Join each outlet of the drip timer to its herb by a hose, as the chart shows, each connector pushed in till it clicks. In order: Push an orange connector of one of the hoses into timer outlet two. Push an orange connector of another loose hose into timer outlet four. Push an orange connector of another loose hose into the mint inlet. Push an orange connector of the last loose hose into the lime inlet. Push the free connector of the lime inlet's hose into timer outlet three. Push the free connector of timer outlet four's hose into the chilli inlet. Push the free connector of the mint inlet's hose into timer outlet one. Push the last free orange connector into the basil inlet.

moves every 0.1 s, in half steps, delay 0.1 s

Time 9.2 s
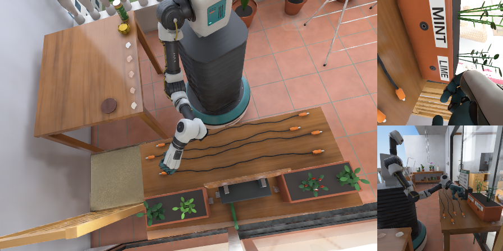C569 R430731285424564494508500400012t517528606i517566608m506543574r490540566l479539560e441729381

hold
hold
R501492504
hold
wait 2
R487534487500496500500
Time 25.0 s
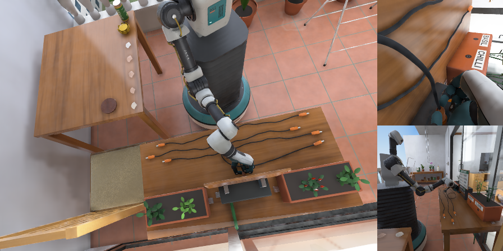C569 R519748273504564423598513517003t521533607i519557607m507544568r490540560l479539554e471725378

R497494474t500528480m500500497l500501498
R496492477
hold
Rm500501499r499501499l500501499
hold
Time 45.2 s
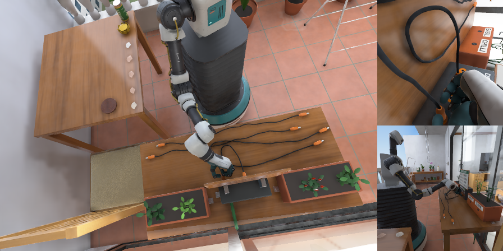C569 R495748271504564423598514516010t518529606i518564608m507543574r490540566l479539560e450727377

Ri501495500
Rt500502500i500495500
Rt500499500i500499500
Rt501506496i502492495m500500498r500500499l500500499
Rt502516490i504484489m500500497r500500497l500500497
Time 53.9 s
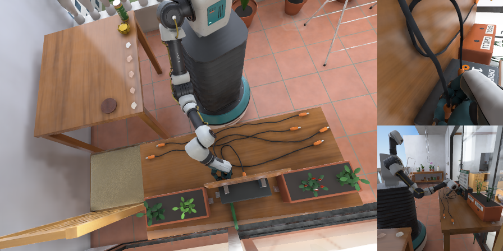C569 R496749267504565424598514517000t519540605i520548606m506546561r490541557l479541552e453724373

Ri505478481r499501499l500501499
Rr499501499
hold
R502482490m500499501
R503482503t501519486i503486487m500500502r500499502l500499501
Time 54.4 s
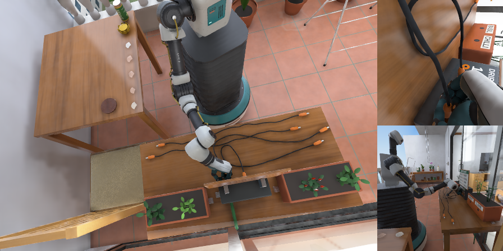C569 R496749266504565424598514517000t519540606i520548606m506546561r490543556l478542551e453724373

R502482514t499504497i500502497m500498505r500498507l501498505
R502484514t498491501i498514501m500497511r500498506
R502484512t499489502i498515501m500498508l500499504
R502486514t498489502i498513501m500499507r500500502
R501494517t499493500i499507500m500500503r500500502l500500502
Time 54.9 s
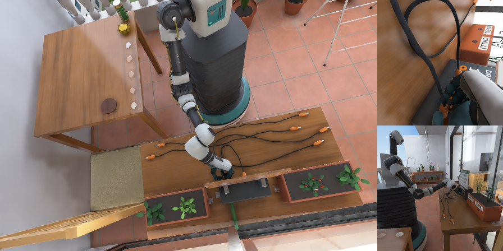C569 R496747268504563423598514516006t518532607i518562608m506544570r490540562l478540556e451725375

Rt499498499i499502500m500500504
Rt500501499i500499500r500500502
R500498503r500500502l500500501
Ri500498500
hold
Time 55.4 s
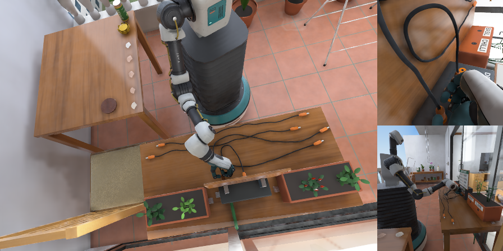C569 R496747270504564423598514516010t517529607i517565608m506543574r490540565l478540558e451726376

R498496504r500500501l501500501
R498498507t500504500i501495500l501499501
hold
R500496503t500504500i501495500
Ri500495500
Rt500502500i500495500
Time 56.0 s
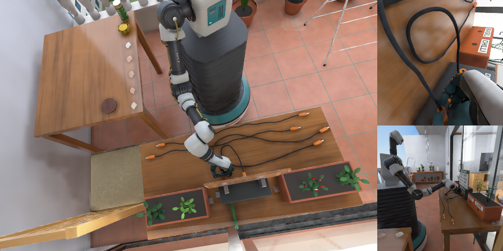C569 R495748271504564423598514516003t518533607i519559608m506544574r490540566l479539559e450726377

Rt501502497i501495497
Rt502514491i503486490m500500497r500500497l500500498
Rt503523484i505478482
Rt503526482i505476480m500500497r500500497l501500497
R503494497t503528481i505474479m500500497r500500497l501501497
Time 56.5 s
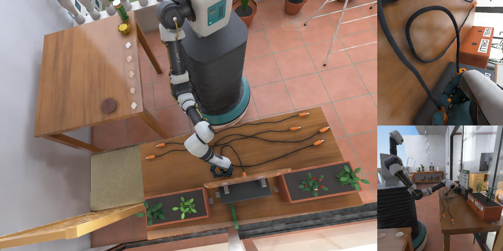C569 R495748270504564423598514516003t518533606i520558608m506544572r490540564l479539558e450726376

R505494491m500500497
R506494485t503528480m500500497r500500497l501501498
R503494479497500500500m500500497r500500497l500500498
R502492475i505475481m500500497l500500498
R501492470i505475483m500500497r500501497l500500498
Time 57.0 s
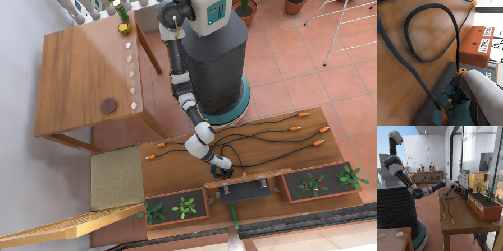C569 R496748270504564423598514517002t522533607i519557606m506544568r490540560l479540554e452725375

R500492472i505476485m500500497l500501498
R498492473
R498492473
Rm500501499r500501499l500501499
hold
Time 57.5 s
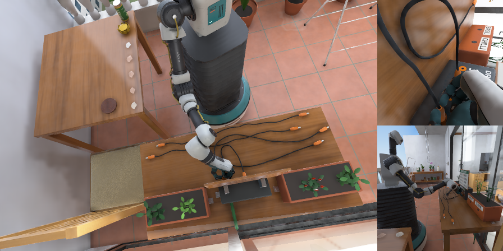C569 R497748268505564424598513517002t524534606i519557605m506544564r490541557l478541552e453724373

hold
R495496497t499525482r500501499
R492496509t498519489i504481489m500500502r500500501l500499501
R492498509t496505496i501496497m500499507r500499504l501499503
R494498508t495494501i499506500m500499509r500498508l501497506
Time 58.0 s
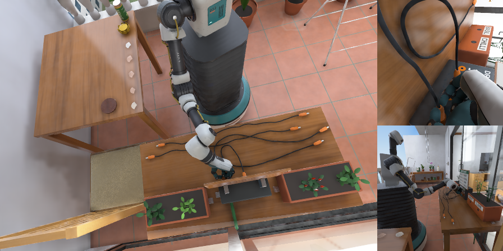C569 R496747268505563423598513517001t525536607i518558608m506545564r490542556l478542551e452725374

Rt495491502i499508500m500499505l501498507
Rt494490502i499508500m500500502
Rt496495499i499504500m500500502r500500502
Rt498500498i500501500m500500503r500500502l500500501
Ri500499500l500500501
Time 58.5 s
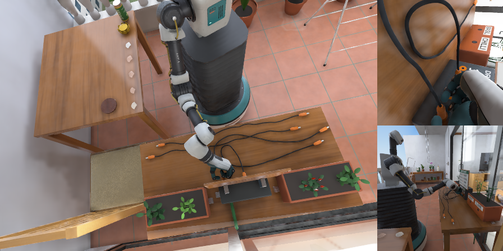C569 R495748269504563423598514516014t517527607i517567608m506543572r490540565l479539559e451725375

hold
R498482510500502500500
R492460525500506500500
R480450532499512498500
R463460531499522498500
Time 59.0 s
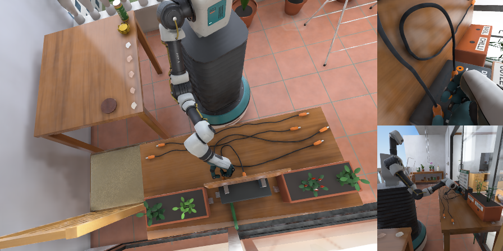C569 R495744271503564423598514514012t517528606i517566608m506543574r490540566l479539560e450726376

R451472525499530498500
R444480523497534497500
R441484523497536497500
R439490527497538497500
R440496532496540498500
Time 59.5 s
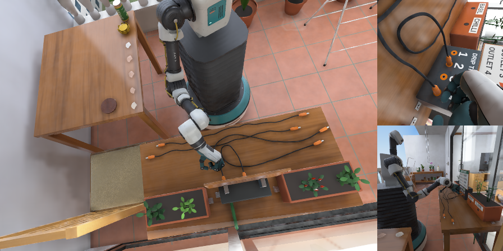C569 R481737277483563424599511488012t517528606i517566608m506543574r490540566l479539560e441731385

R439500536496540498500
R440500537499538498500
R440500537499538498500
R441502536497540497500
R441502536497540497500
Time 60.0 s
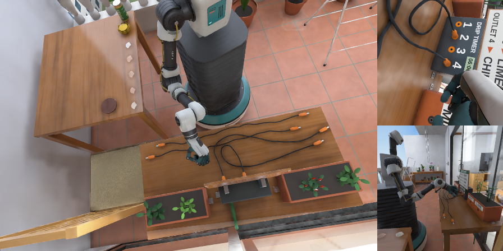C569 R461738287457562434587508451012t517528606i517566608m506543574r490540566l479539560e432734397

R440502537499540498500
R440500537497540500500
R440502537496538498500
R440502537497538497500
R440502537499540498500
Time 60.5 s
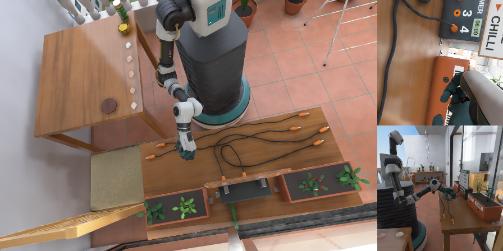C569 R446739296440562450566504425012t517528606i517566608m506543574r490540566l479539560e426735403

R441502536499540498500
R440508537499538498500
R436518538499538498500
R432530541497538497500
R429544543497538497500
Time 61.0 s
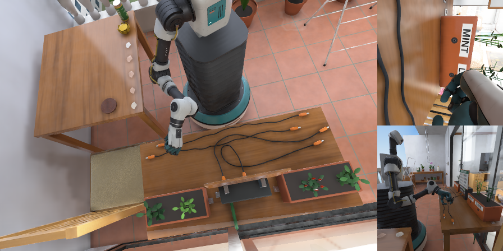C569 R429742307428563473536502407012t517528606i517566608m506543574r490540566l479539560e417732408

R446540535499528498500
R473520517500514500500
hold
hold
hold
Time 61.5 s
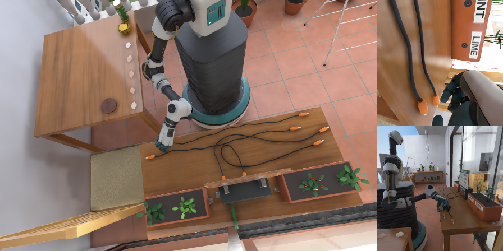C569 R417750314425564487517500401012t517528606i517566608m506543574r490540566l479539560e411729412

hold
R498512501
R496528501
R496536501
R498532501
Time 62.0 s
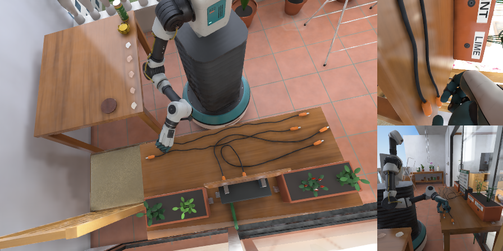C569 R417753314424564487517501401012t517528606i517566608m506543574r490540566l479539560e411730413

R500518503
hold
hold
Rt501504500i501495500
hold
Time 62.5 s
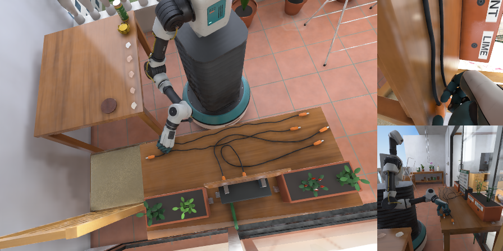C569 R416758314425564487517500401011t517529606i517565608m506543574r490540566l479539560e413731414

Ri500495500
Rt500502500i500495500
Rt500502500i501495500
Ri501495500
Rt500503498i501496497
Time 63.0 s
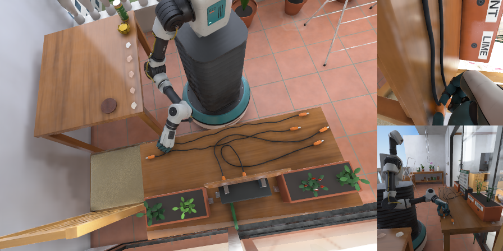C569 R416758314425564487517500401004t518532606i518559608m506543574r490540566l479539560e413731414

Rt502514492i503486491m500500497r500500498l500500498
Rt503523485i505479483r500500497l501500497
Rt504525483i506477482m500500497
Rt503527482i506475481m500500497r500500497l501501497
Rm500500497r500500497
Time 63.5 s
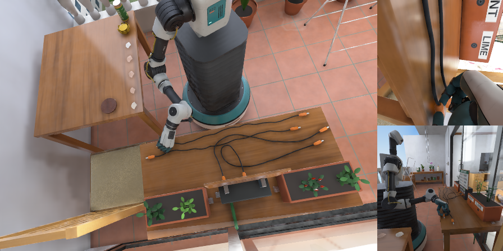C569 R416758314425564487517500401003t518533606i518559608m507543571r490540563l479539557e413731414

Rt503527481i506474480m500500497l500500498
Rm500500497r500500497l500500498
hold
Ri506474479m500500497r500501497l500501498
hold
R503490500498498501500
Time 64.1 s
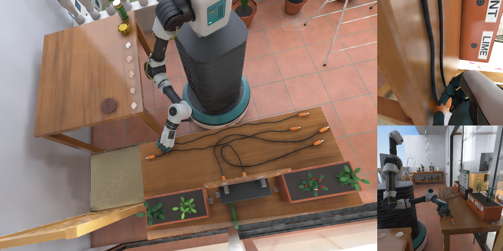C569 R416758314425564487517500401002t518534606i518559609m507543565r491540558l479540553e413731414

R504476502498494501500m500501498r499501498l500501498
R506466500501488502500
R508468494503482503500
R511476488504476505500m500501499r500502499
R516482484504470505500
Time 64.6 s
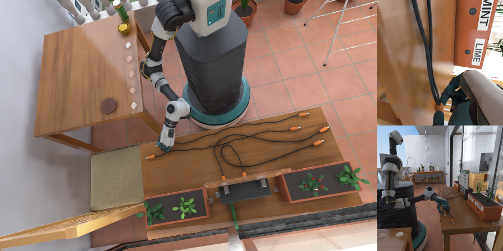C569 R418752312425563480527502404003t518534606i518559609m507544563r490542556l478541551e408728414

R519486482504466505500
R519488479502464506500
R517488480502464506500
R517488480504464505500
R519488479504464505500
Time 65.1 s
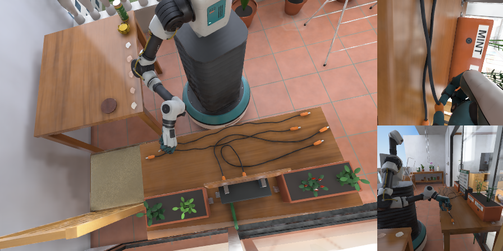C569 R422749306432560459556507417003t518534606i518559609m507545562r490543556l478541551e399721412

R521488475504462505500
R524490472504464505500
R527492467504464505500
R533492462504464505500
R535494458504462505500
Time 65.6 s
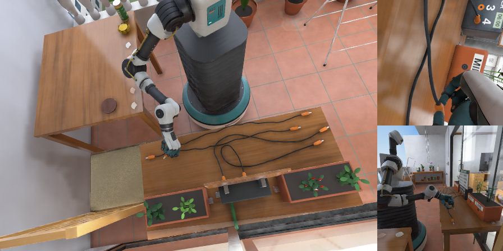C569 R430747296448559439581514444003t518534607i518559609m507545562r490543556l478541551e392713405

R535496455504464505500
R537496454504464505500
R540496454504464505500
R540496454504464507500
R539496457504462507500
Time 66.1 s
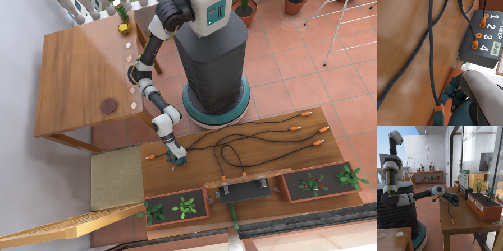C569 R439747284465560428594519471003t518534606i518559609m507545562r490543556l478541551e399716397

R539496459504462505500
R537496464504464505500
R537496469504466505500
R532496473504468505500
R529496473503474503500
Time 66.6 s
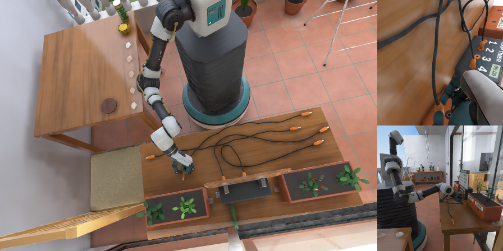C569 R450748274487561422597524503003t518534606i518559609m507545562r490543556l478541551e409718385

R524496469503482503500
R517498465501488502500
R511496470
R507496486500498500500
hold
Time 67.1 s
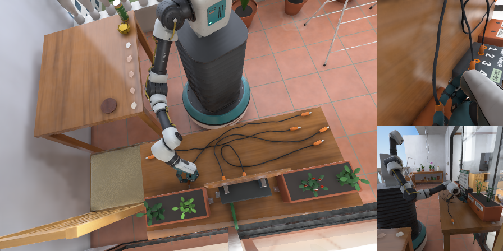C569 R456748265496562422595526516003t518534606i518559609m507545562r490543556l478541551e420717375

hold
R500492500501498502500
R503488497
R503490495
R502494496
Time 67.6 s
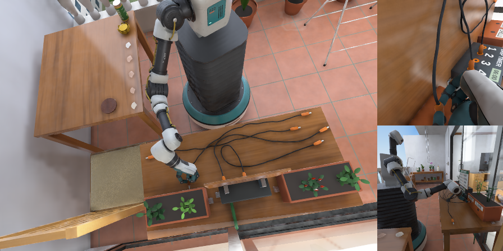C569 R456747264497563422595526517003t518534606i518559609m507545562r490543556l478541551e422717374

R500494494
R502494493
R502496493
R502496493
hold
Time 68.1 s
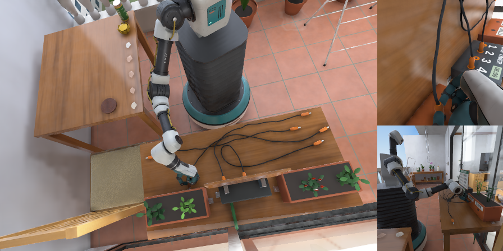C569 R456747262497563422595526517003t518534606i518559609m507545562r490543556l478541551e424716372

R500494497500500500500
hold
hold
R501496492
R503494485
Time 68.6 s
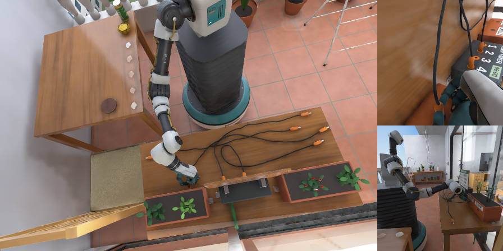C569 R456747262497563423595526517003t518534606i518559609m507545562r490543556l478541551e424716371

R503494482
R501494483t504525482
R501494483
R500496484
R498496486
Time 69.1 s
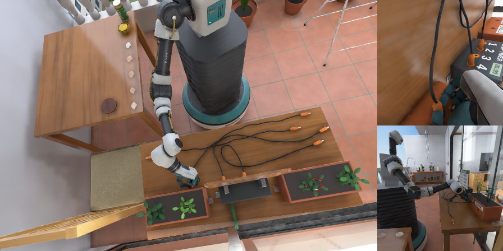C569 R457747260497563423595526518003t521534606i518559608m507545562r490543556l478541551e427715369

hold
hold
R500498494t500514492i503485492
R500498500t500499500i500499500
R501498502t500498500i500502500
R500498503t501495501i500504500
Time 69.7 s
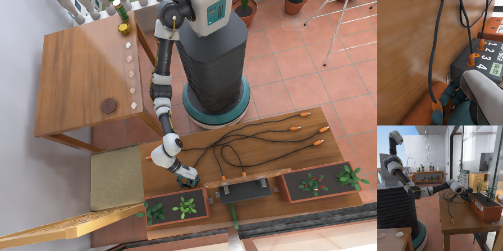C569 R457747260497563422595526518003t521534606i518559608m507545562r490543556l478541551e427715369

R496500517i500505500
R492498530497502500500t500497500
R493496526t498500499m500499505r500499502l501498502
Rt497500500i499501500m500499506r500498506l500498505
Rm500500506r500498505
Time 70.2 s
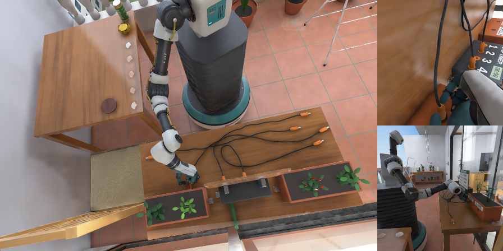C569 R455747263496562422595526516010t521529606i518564608m507545563r490543556l479541551e422717373

Rt498500500m500500506r500497504
Rt499500500m500500505r500499505l500500502
R504496505m500499505
R505498506t500505500i501495500r500501504l501500504
hold
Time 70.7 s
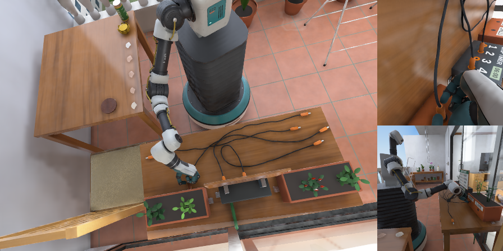C569 R456747263496562422595526516010t518530606i518564608m507544573r490540564l478539557e422717373

Ri501495500
R501496502499500498500i500495500
Rt500497500i500499500
Rt501508495i502491494m500500498r500500498l500500499
Rt502519488i504482487m500500497r500500497l500500497
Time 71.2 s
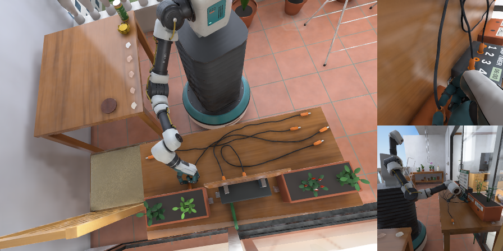C569 R456748264497562422595525516004t518532606i518558608m507543574r490540566l479539560e422717373

Rt503528482i506475481m500500497
Rt503527482m500500497r500500497l501500497
R502496496t503527481i506474480m500500497r500500497l501501498
R502494490i506474479m500500497l501501498
R503492485t502528480m500500497r500500497l500500498
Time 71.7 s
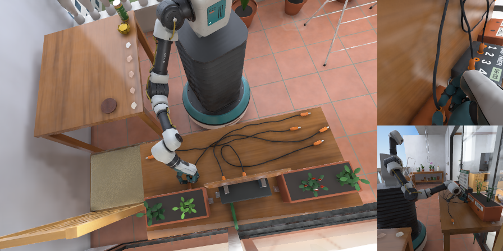C569 R456748264497562422595525516003t519533607i518558608m507544570r490540562l479540556e423717373

R503494479
R504494476t499528478i505477484m500500497r500500497l500500498
R504494473
R502492472t499529479i505477487m500500497r500501498l500501498
R501492473
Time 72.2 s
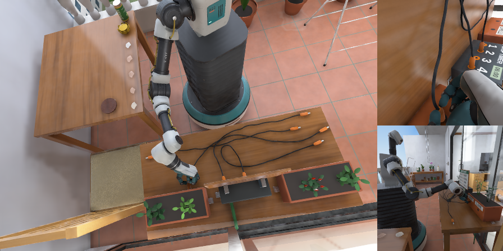C569 R456748262497563422595525516002t524533607i519556603m507544566r491540558l479540553e425716371

hold
R499494480t497528479i504478489m500501499r499501499l500501499
hold
hold
R499496493t497525482i504481492
R498498504t496515491i501491499m500499504r500500503l500500502
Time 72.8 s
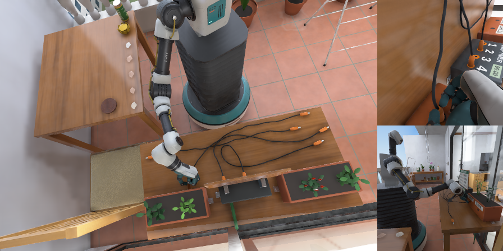C569 R457747261497563422595525516002t525533607i520556603m507545563r490542557l478542551e426716370

R497500505t495501497i499505503m499499509r500499508l501497505
Rt494494500i498510504m499500508l501498505
Rt494493500i498512504m500500506l500499503
R501494502t495493501i499508502r500500502l500500502
Rt498498499i500502500m500500502r500500502l500500502
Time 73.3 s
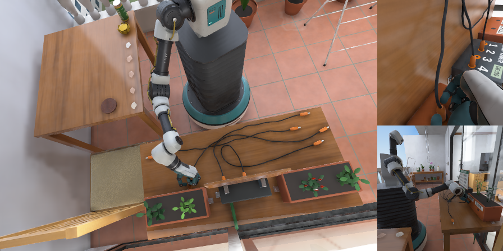C569 R456748261497562422595525516013t518527608i517567608m506543573r490541564l478540557e424716372

Rt499501499m500500502
Rl500500502
hold
R498484510500502500500
R495460525500506500500
R487450532499514498500
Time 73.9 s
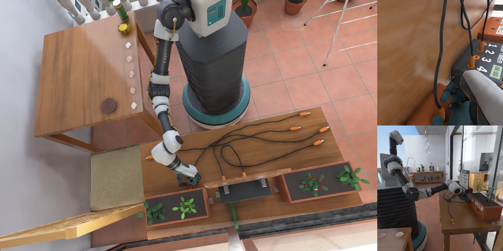C569 R456746263496562422596525515012t517528607i518566608m506543574r490541566l478539559e421716373

R476458531497522497500
R468472527496530495500l501500500
R462480524496534495500
R461486522496538495500
R461488522495538494500
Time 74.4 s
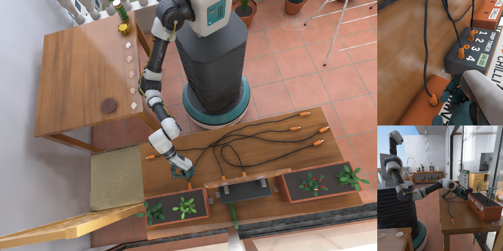C569 R449738269481561423597523494012t517528607i518566608m506543574r490541566l479539559e411716380

R461494525495538494500
R461498528495540494500
R462500526495540494500
R462502526496538495500
R461502528496538495500
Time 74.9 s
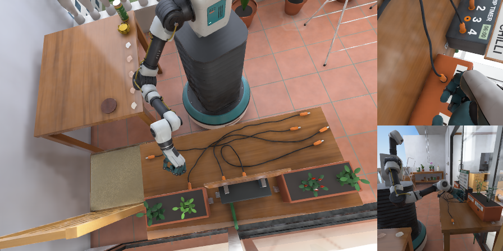C569 R437737276458560432590516459012t517528606i518566608m506543574r490541566l479539559e405717389

R461502528496540495500
R462500526495540497500
R463500528495540497500
R462502529495538494500
R461500528495538494500
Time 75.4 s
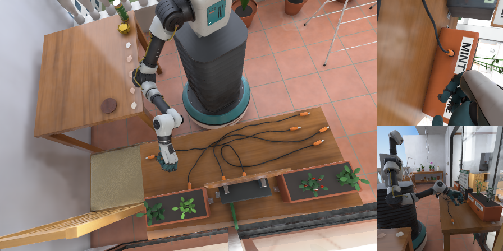C569 R424739284437560450567510427012t517528606i518566608m506543574r490541566l479539559e403718395

R459502526496540495500
R462502526496540495500
R461508528496540495500
R458516530496538495500
R454530533496538495500
